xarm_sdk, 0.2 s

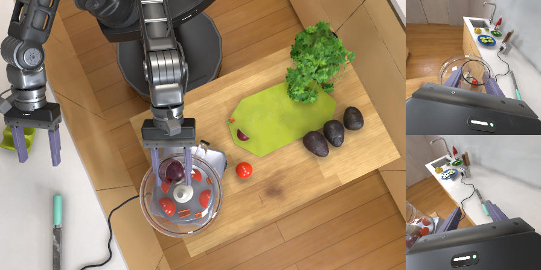R 499 -467 336, 70 -43 -57, -52 -85 0, 70. L 683 -187 378, 76 -32 -57, -40 -92 -2, 56. Camera 706 -123 1179, -11 5 -99, 42 91 0
right.set_servo_cartesian([498.6, -467.2, 335.5, 179.7, -55.1, -31.0])
right.set_gripper_position(543)
left.set_servo_cartesian([683.2, -187.4, 378.3, -177.7, -55.3, -25.6])
left.set_gripper_position(436)

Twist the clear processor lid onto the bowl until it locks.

right.set_servo_cartesian([498.6, -467.1, 335.5, 179.7, -55.2, -31.0])
left.set_servo_cartesian([684.7, -186.2, 376.2, -179.4, -55.2, -24.2])
left.set_gripper_position(361)
